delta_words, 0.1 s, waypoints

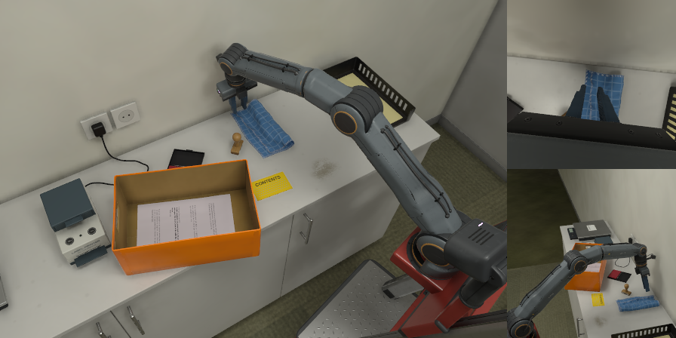R -41 1098 1109, 3 97 24, 88 -14 45, 28. Camera 1174, 1 80 60, 100 -1 0

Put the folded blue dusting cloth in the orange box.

R right 5 near 10 tipaway 0
